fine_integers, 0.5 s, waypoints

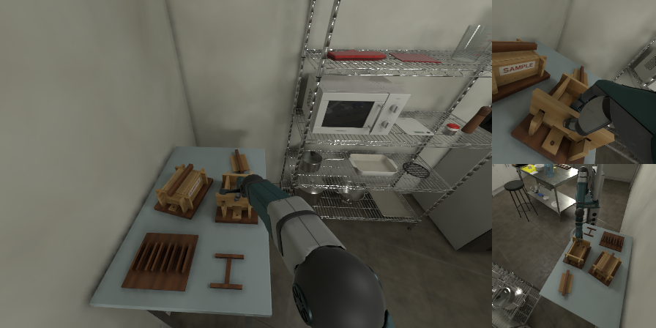R 153 717 990, -22 13 -97, 47 88 1, 7, tips 15 34 124, 21 56 126, 4 56 125. Base. Head 65 41. Camera -24 250 1609, 32 68 -66, 90 -43 0
15267,71676,99047,-7041,-28005,-1090,673,1489,3416,12430,2077,5557,12578,362,5622,12536,0,0,0,11301,7210

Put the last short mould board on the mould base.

15348,71767,98640,-7048,-28009,-1087,0,1629,5220,11830,1999,4293,12088,444,4981,12257,1,0,-1,11296,7210
